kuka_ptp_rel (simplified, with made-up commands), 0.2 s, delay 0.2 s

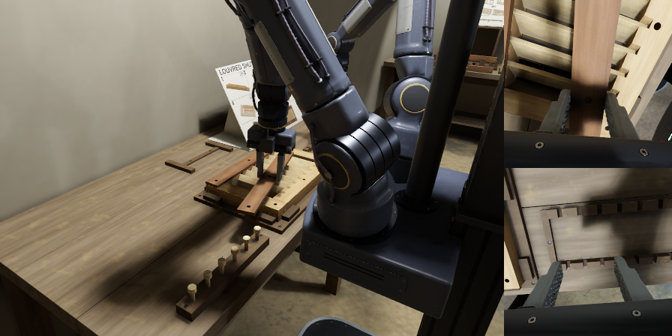R joints -21 11 -53 119 -12 44 -23, 325 -378 963, 0 0 -100, 0 -100 0, 60. L joints -17 36 18 125 -44 41 -4, 313 43 908, 0 0 -100, -97 -23 0, 39. Torso joints 540. Base. Camera -97 773 1338, 48 -76 -44, -84 -55 2

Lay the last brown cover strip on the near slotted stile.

L: PTP_REL {A1 -5.42, A2 4.26, A3 1.10, A4 -2.37, A5 -0.56, A6 0.11, A7 2.28}
L: GRIP(27.4)
